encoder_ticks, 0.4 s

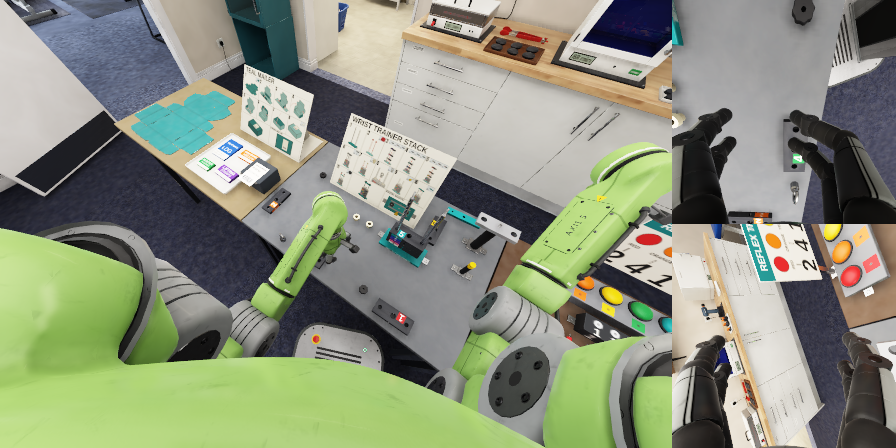R joints 31 -13 92 46 134 91 -7, 544 -565 372, 45 -64 -63, -37 51 -78, 126, tips 18 -74 147, 18 74 147, -18 74 147, -18 -74 147. L joints -20 -41 76 69 49 -132 45, 384 82 101, 0 -1 -100, -92 40 -1, 64, tips 18 13 147, 18 -66 146, -18 -66 146, -18 13 147. Torso joints 726. Base. Camera 98 12 796, 49 10 -86, 19 -98 0
2396,1896,3091,2568,3573,3080,1969,126,18,-74,147,18,74,147,-18,74,147,-18,-74,147,1817,1586,2918,2832,2603,551,2561,64,18,13,147,18,-66,146,-18,-66,146,-18,13,147,726,0,0,2048

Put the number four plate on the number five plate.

2374,2004,3002,2486,3621,3192,2150,126,18,-74,147,18,74,147,-18,74,147,-18,-74,147,1997,1550,2836,2908,2555,616,2351,63,18,14,147,18,-67,146,-18,-67,146,-18,13,147,726,0,0,2048
